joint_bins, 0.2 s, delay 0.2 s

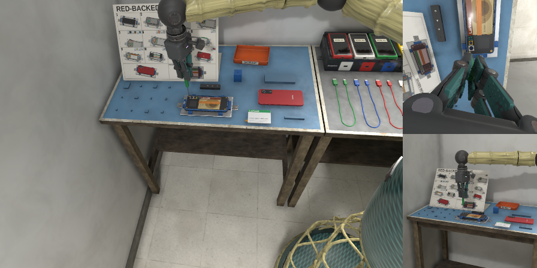R joints 89 23 92 79 89 92 -140, 863 -17 962, -1 0 -100, -27 96 0, 6. Torso joints 644. Base. Camera 271 425 1585, 46 -37 -81, -72 -69 -9

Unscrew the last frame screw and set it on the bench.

127 128 129 127 128 129 206 0 128 128 128 128
